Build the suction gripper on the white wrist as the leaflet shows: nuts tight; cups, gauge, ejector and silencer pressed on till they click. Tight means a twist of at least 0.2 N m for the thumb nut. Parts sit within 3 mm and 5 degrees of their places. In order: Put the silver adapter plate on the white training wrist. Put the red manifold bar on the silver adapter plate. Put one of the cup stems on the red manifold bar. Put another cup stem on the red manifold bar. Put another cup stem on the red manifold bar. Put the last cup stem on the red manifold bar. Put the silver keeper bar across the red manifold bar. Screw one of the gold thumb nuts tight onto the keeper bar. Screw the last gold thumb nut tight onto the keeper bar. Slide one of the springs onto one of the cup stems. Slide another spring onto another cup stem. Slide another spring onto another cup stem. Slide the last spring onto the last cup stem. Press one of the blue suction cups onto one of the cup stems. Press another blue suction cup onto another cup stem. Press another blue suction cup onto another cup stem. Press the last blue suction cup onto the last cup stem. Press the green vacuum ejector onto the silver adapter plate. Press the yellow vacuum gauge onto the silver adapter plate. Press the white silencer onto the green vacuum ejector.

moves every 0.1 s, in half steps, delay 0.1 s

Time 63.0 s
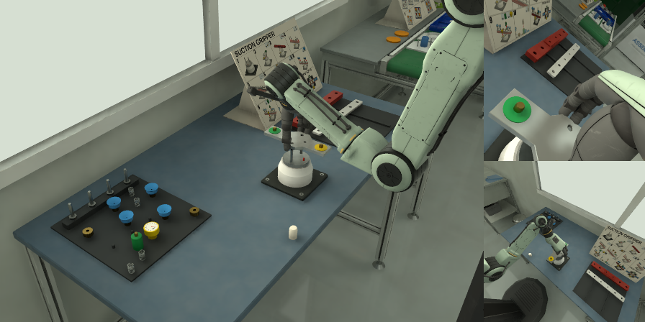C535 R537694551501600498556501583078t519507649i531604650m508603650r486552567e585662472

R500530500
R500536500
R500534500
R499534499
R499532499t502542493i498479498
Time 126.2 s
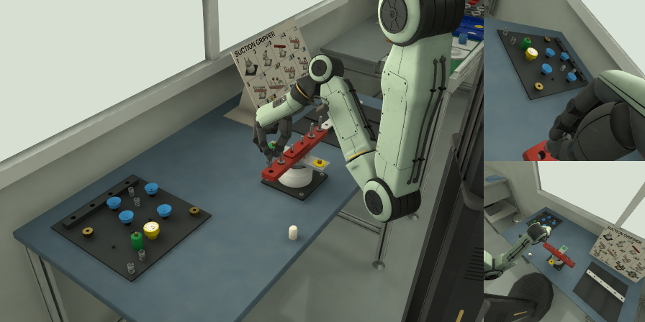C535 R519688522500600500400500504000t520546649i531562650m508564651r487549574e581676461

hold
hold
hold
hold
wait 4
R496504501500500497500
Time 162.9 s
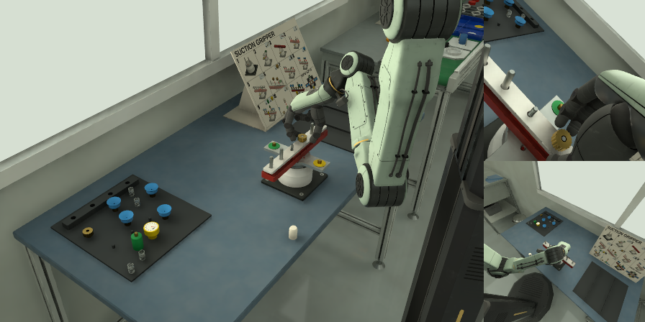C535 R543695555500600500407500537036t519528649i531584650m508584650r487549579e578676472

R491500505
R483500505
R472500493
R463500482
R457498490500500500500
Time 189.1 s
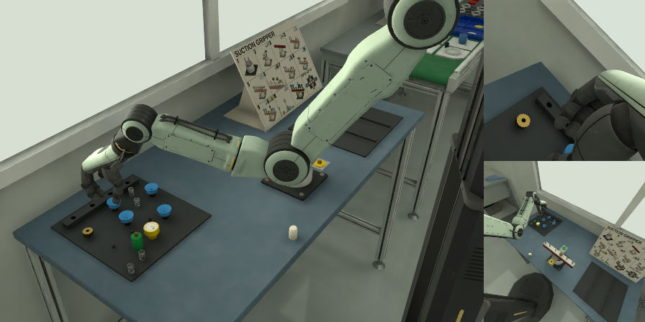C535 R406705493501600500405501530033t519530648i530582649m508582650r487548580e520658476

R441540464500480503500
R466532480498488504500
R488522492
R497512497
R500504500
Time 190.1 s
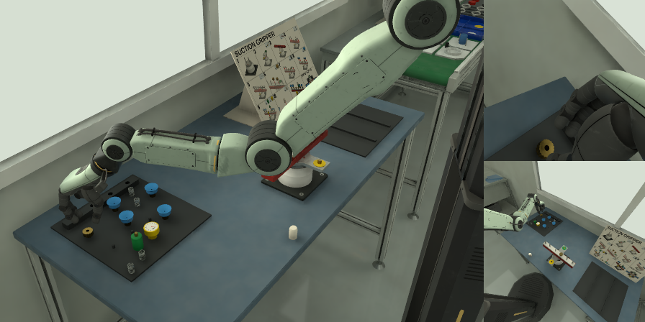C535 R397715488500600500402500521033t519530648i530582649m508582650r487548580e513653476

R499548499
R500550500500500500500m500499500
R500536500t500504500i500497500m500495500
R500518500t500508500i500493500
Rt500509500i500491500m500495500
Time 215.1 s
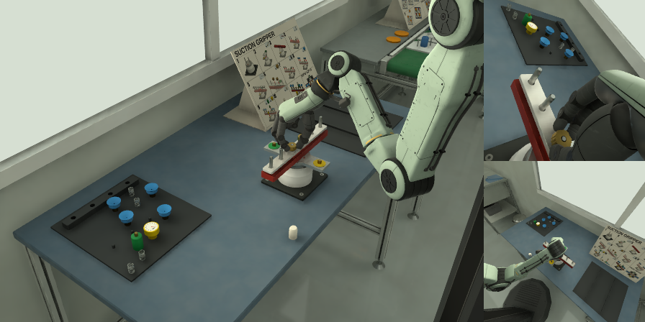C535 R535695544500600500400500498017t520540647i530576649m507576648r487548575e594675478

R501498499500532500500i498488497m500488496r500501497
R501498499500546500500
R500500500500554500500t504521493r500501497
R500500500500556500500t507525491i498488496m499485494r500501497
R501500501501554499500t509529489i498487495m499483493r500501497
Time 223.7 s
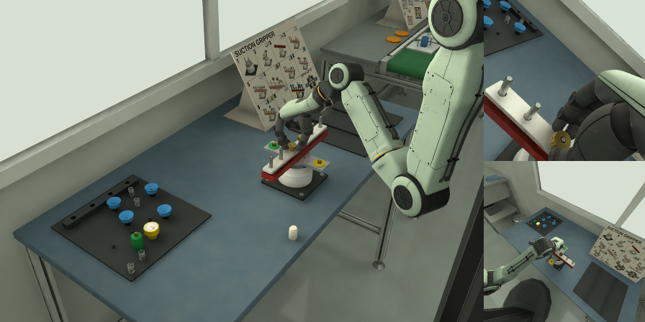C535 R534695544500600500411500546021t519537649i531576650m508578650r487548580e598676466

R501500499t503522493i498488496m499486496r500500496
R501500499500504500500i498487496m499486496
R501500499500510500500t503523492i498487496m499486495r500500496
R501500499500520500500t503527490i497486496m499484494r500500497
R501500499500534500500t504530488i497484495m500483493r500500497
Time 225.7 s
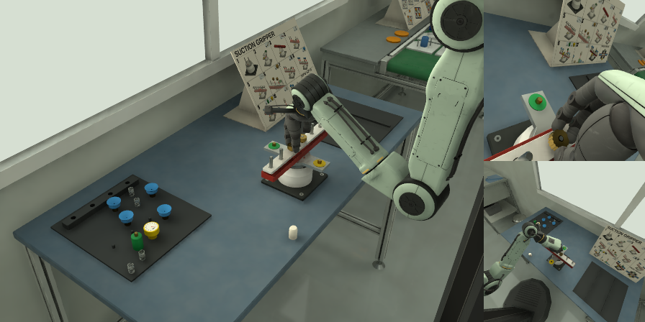C535 R535695544500600501503499600013t513541647i532575650m508572648r487552567e598676464

Ri496484494
Rt512516495i497489496m500494497
R495498497t503504499i499497499m500498499
Rt500499500i500501500m501500500
Rm500500499
R496500498t501499500i500501500m500500499
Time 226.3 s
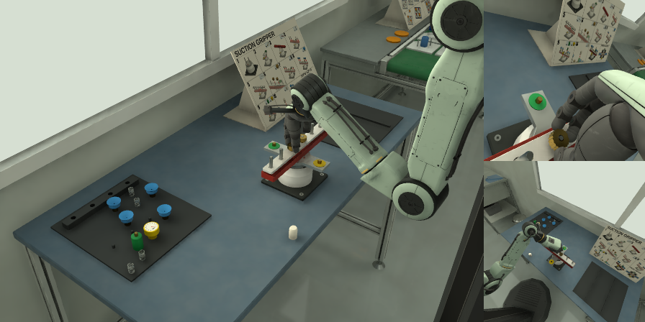C535 R534695544500600500504500600017t513539647i533577650m508574649r487552567e597676465

hold
R496498498500490500500t500497500i500503500m500502500
R497500500500464500500t503491501i499507500m500507501r500498504
R500502500499440501500t505490501i498506500m500509501r500497508
R503500500499434501500i498503500m500508501r500497508
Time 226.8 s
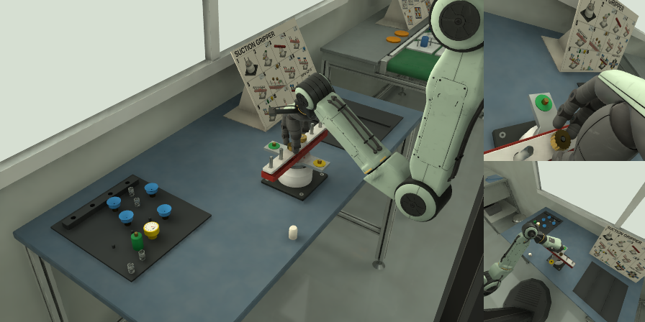C535 R534695544500600500479501598032t516531648i532584650m508582650r487550572e600676462

R503500500501434501500t503497501i499500500m500502500r500499506
R501498501501436501500r500499504
R500500500500436500500r500500503
R501500501500436500500
R501500501499434501500r500500501
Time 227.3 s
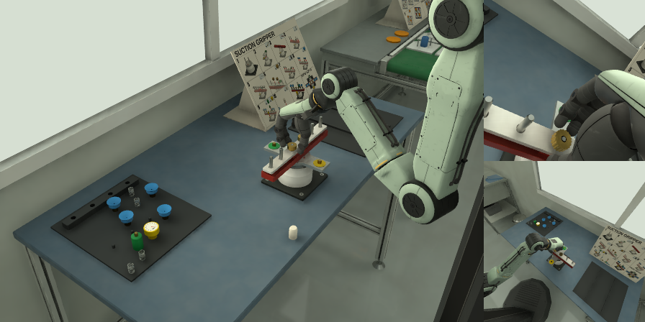C535 R534695544501600500426500567037t519528649i531584650m508584650r487549579e600676462

R501498501499444501500t500503500i500497500m500498500
R501500501500472500500t500507500i500493500m500494500
Rt500510500i500491500m500491500
Rt500507500i500494500m500490500
Rt500504500i500499500m500499500
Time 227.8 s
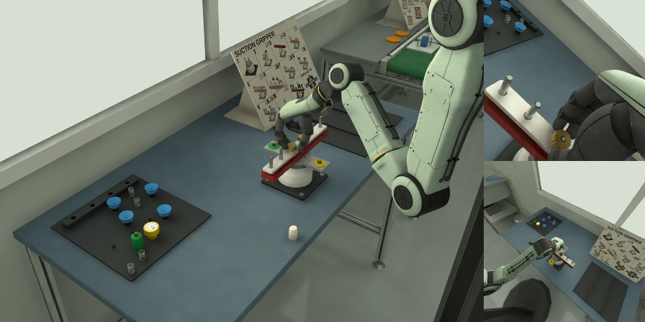C535 R534695544500600500411500546021t519537649i531577651m508577650r487548579e598676466

R501500499500502500500t501502499i499496499m500498499
Rt502517494i498490497m500491496r500500498
R501500499499502501500t504530488i497483494m499484493r500500496
R501500499499506501500t504536484i497479492m499480491
R500498500500512500500t505535485i497480493r500500496
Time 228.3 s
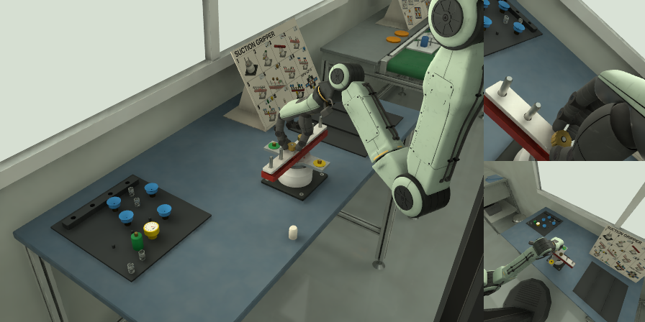C535 R534695544499600500412500548016t519540648i531575650m507576650r487548576e598676465

R500498500501520499500r500500497
R500498500500534500500t506534485i496482493r500500497
R500498500500546500500t506533486i497483494m500481492r500501497
R501500501500550500500t507531487i497485494m500482492r500501497
R503498500500550500500t507529488i497486495r500501497
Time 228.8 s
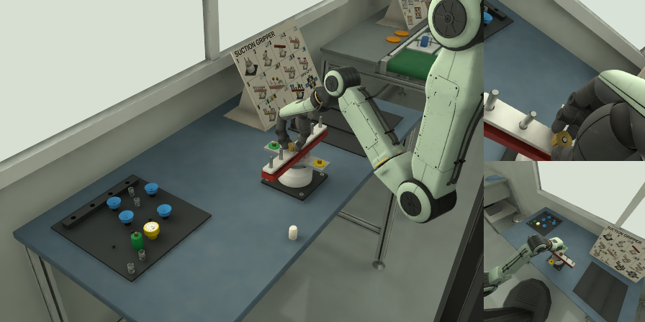C535 R534695544500600500433500574015t517540648i532572649m508577650r487549571e601676461

R503498500501550499500t507528489i496487495m499483492r500501497
R501500501501550499500t509526490i496488496
R501498499500550500500m498484493r500502498
R503498500500550500500t512525491
R503500500499550499500
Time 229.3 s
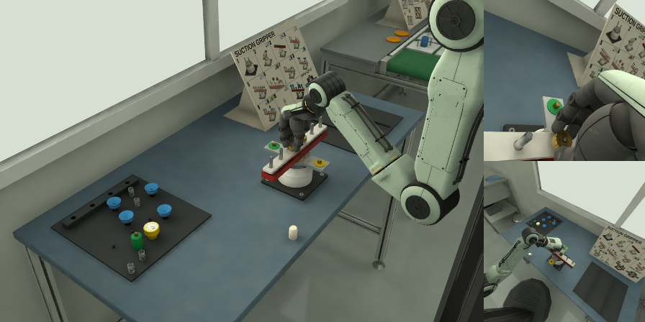C535 R533695543499600500474500596015t512541647i532573649m507577650r487552567e601676461

R503500500499548499500
R504500502499540499500t516524492
R500498500499526499500t517523492i497486495m500488495
R499498499499514499500
Rt516523492m500491496
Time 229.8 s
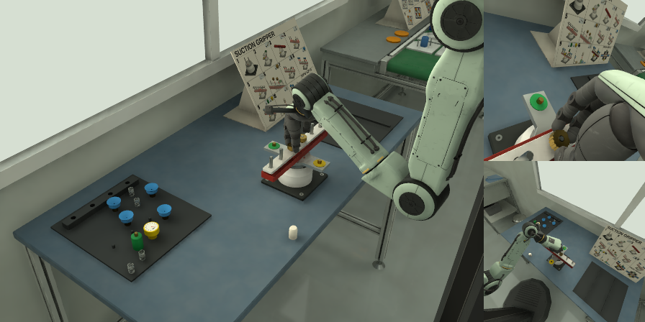C535 R534695544500600500503500600013t513541647i532575650m507572648r487552567e598676464

Rt516523492i496484494
Rt516522492
Rt510514496i497490497m500495498
R496498498t501502500i499498500m500499500
Rt500499500i500501500m500501500
hold
Rt501500500i500501500m500500499
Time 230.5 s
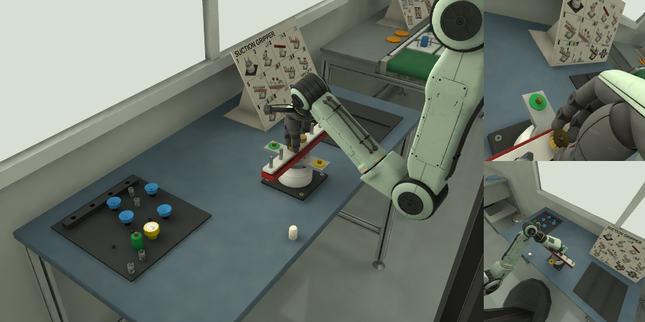C535 R534695544500600500504500600017t513539647i533577651m507574649r487552567e597676465

Rt501500500m500501500
R499500499500488500500t501496500i500504500m500503500
R499500499500460500500t503490500i499507499m501509500r500498505
R501502499500440500500t505490500m501511500r500498506
R503500500501436501500t504494501i498503500m502509501r500499506
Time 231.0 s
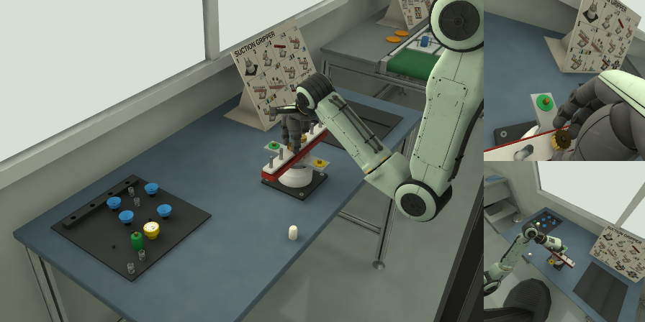C535 R534695543500600499477501597034t516531648i532584650m507583649r487550571e600676462

R503500500501436501500t503498501m501501501r500499507
R501500501500436500500r500499506
R501500501500436500500m500497500
R503500503501436501500r500499502
R503500503499434501500
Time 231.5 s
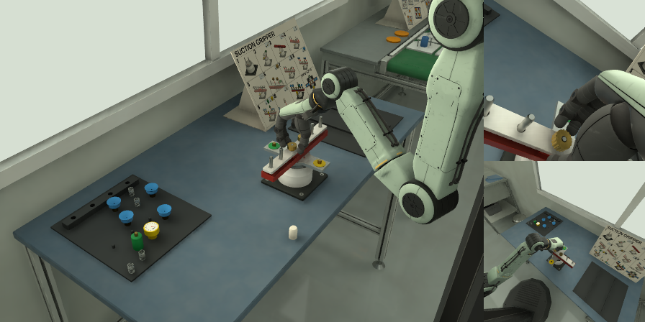C535 R534695544500600500425500566037t519528649i531584650m508584650r487549579e600676462

R501498501499448501500t501503500i500496500m500497500r500500501
R501500501500474500500t501506500i500492500m500494500
R500500500500494500500t500509500i500490500m500491500
Rt500510500
Rt500503500i500499499m500498500
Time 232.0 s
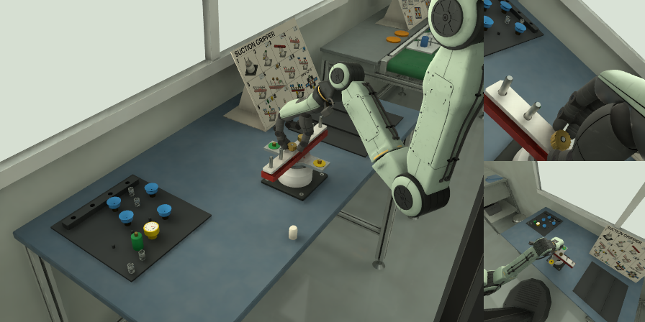C535 R534695544500600500411499546021t519537649i531576651m508577650r487548580e598676466

R501500499499504499500t500499500i500496499m500498499
Rt501511496i499490497m500492497r500500498
R501500499500502500500t503525491i497483495m499486494r500500496
R501500499500504500500t504536484i496479492m499480491
R501500499500510500500r500500496
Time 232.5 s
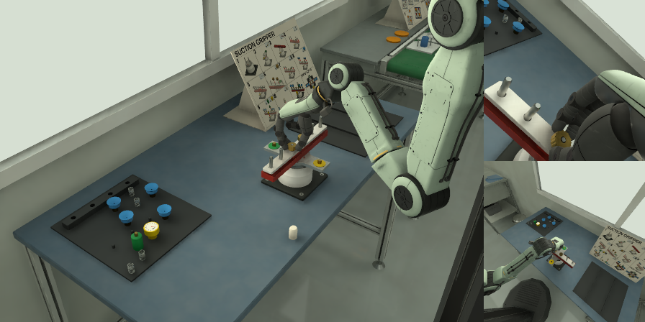C535 R534695544500600500412500548017t519539648i531574650m508576650r487549577e598676465

R503500500500522500500t505534485r500500497
R501500499500538500500r500500497
R501500499500548500500t506532486i497481493r500501497
R503500500500550500500t507530488i497483494m498480492r500501497
R504498502500550500500t506528489i497485495m498480492r500501497
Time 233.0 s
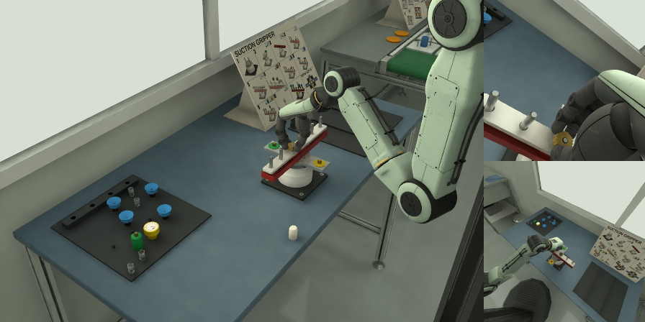C535 R534695543500600500433500575015t517540647i532571649m509578650r487549571e601676461

R504500502501550499500t507527490i496487496m498480492r500501497
R503500500501550499500t508525490i496487495m499482492r500501497
R503498500500552500500t509523492m499484493r500501498
R503500500499552499500t510522492i497488495r500501499
R503500500499552499500t512521493i497489496
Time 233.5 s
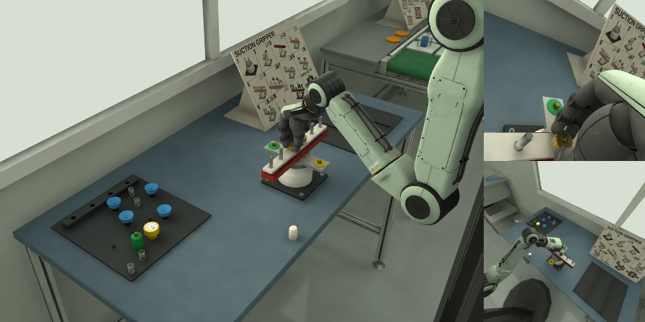C535 R533695543499600500474500597015t512540647i532571649m509578650r487551568e601676461

R506498500499548499500t515521493i497490497
R506498500500538497500t517522493
R508500501500528497500
Rt506524492m498480492
Rt497519493i498492497m498478491
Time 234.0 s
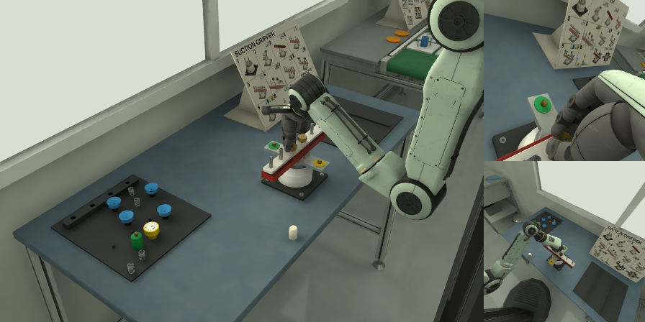C535 R532695544500600500502500600009t527544647i531567649m509578650r487551568e597676465

hold
Rt496518493i498493497m498479491
Rt498510497i499496499m499488496
R513498497t500501500i500499500m500499500
R514496498t501500500i500501500m500501500
Rt500499500
Ri499500499m500500499
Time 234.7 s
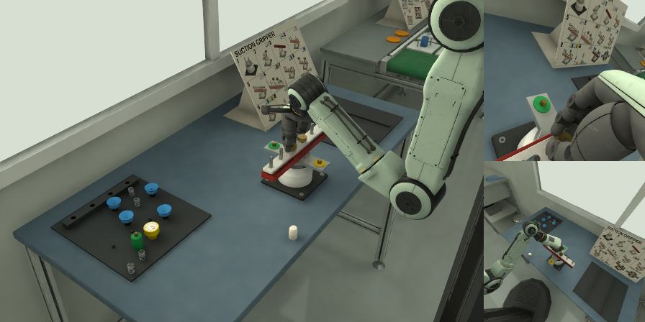C535 R533695544500600500502500600013t528543648i532570650m509581651r487551568e597676465

Rt499499500i499499499
R507500499500502500500t498497500i499501499m500504500
Rt494491500i499508499m500506500r500498505
Rt492489500i499509499m499503499r500497508
R501498499t492490500i498509499m499500499r500497508
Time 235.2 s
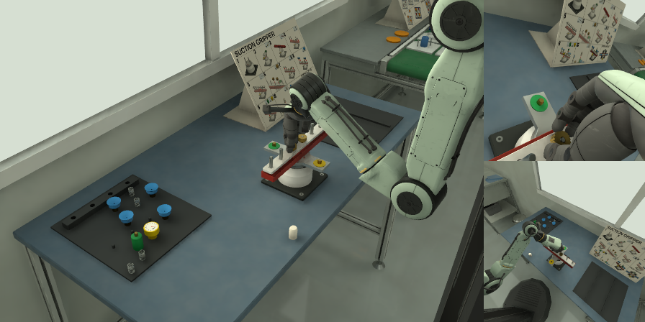C535 R534695544500600500503500600027t524535648i531578649m509585650r487550570e597676465

R499490499t497497501i499504501m500498500r500499506
R497472500i500500501m500498500r500500504
R491464505i501498501
R475474514r500500502
R456490523t500504500i500498500m500497500
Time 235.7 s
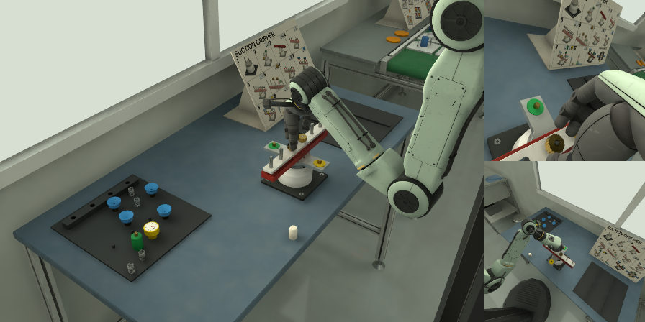C535 R532689544500600500504500600034t519530649i531583650m508583650r487548579e593676468

R442500531500498500500t500506500i500495500m500495500
R439506530i500495500m500495500
R449506524t500503500i500495500m500496500
R468502515t500506498i500497499m500497499r500500499
R488500508t500501500i500499500m500499500r500501500
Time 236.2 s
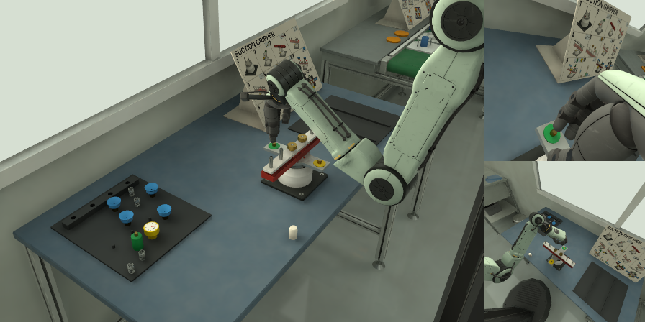C535 R518690551500600500503500600022t520536649i531577650m508577650r487548580e582674476

R499500501t500504499i500498499m500498499r500500499
Rt501509498i499495499m500496499r500500497
Rt500498500i500500501m500500501r500500501
Ri500502501m500502501r500500501 B502500503
Rr500500502 B510500512
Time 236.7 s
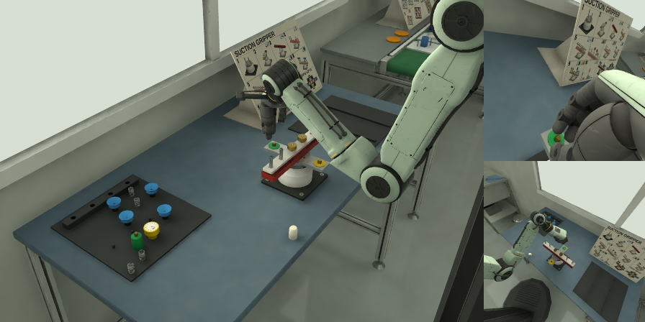C535 R517690552500600500502500600014t520541647i530574650m508574650r487548579e581674476

B522500525
B532501538
R489504499 B540502549
B545502553
B547502553
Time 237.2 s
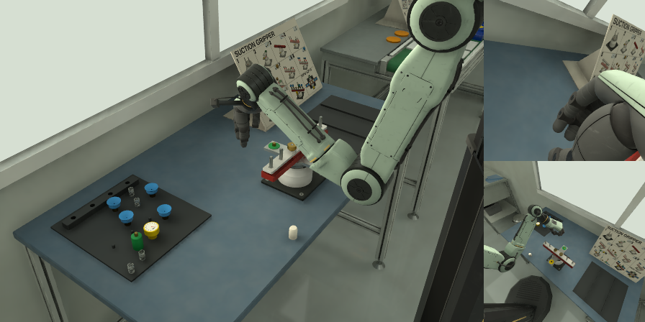C535 R490690540500600500489500599020t520536648i530576650m508576650r487548580e561674473

B544502552
B538502546
B530501535
B520501522
R507498502 B508500510
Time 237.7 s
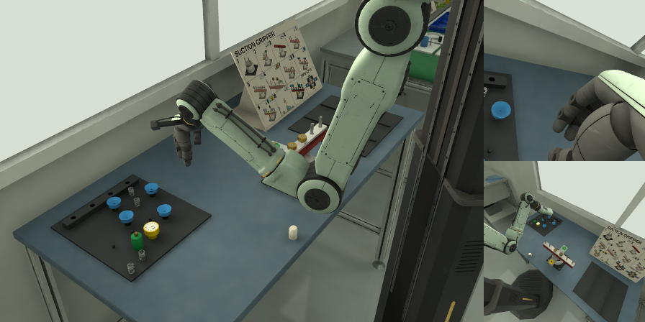C535 R457690519500600500473500596020t520536648i530576650m508576650r487548580e540673466

hold
hold
R501498501
hold
hold
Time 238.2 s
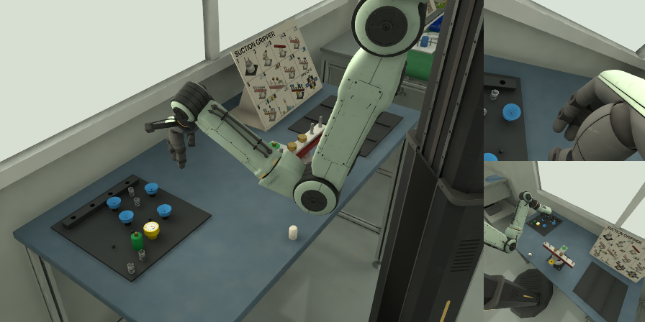C535 R456689519500600500472500596020t520536648i530576650m508576650r487548580e541674466

hold
hold
R482512500
R453524499
R428530500500498500500
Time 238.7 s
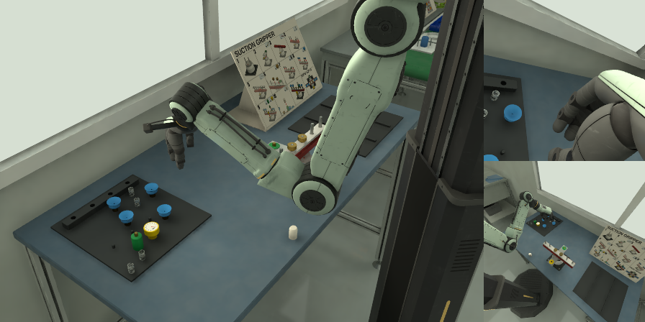C535 R453691518500600500472500596020t520536648i530576650m508576650r487548580e538673467

R411532499
R408536499501498501500
R411540499501496501500
R428548497
R448552498
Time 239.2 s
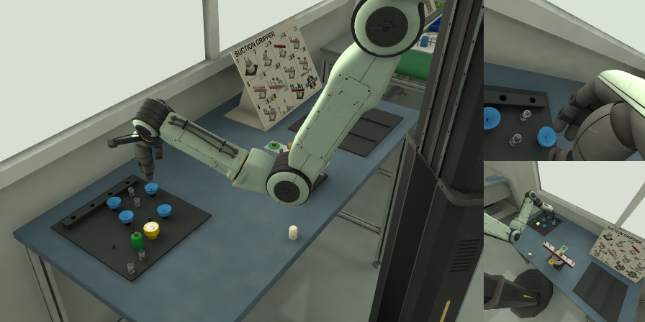C535 R430702518501600500470500595020t520536648i530576650m508576650r487548580e522667469

R470546500
R487534501
R497518500
hold
R501500499
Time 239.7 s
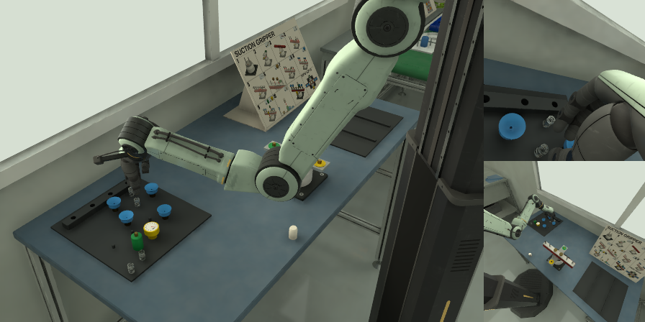C535 R424711518500600500470500595020t520536648i530576650m508576650r487548580e520666470

hold
R500504500
R499520499
R496540498499498501500
R496550498
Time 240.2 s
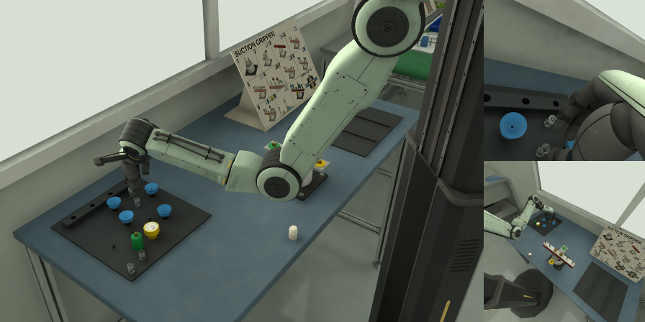C535 R424714518500600500469500595020t520536648i530576650m508576650r487548580e520667469

R499550499500500500500t500501500i500498500m500498500
R499536499t500504500i500495500m500495500
R500518500m500495500
R500506500t500503500i500495500m500495500
Rt500503500i500496500m500496500
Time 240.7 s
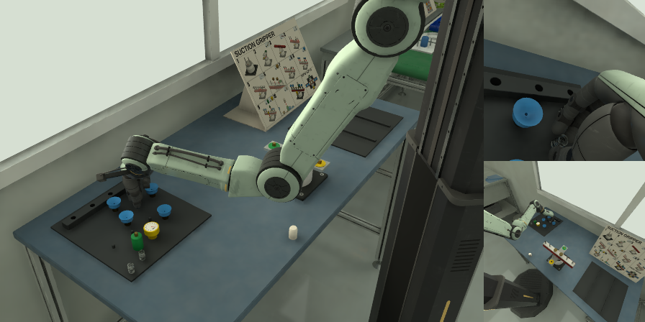C535 R423724518500600500469500595012t520540648i531571650m508571650r487548580e520667469

hold
Rt500503501
Rt500502499i500498499m500499499r500500499
Rt500504499i500497499m500498499r500500497
Rt500503498r500500496
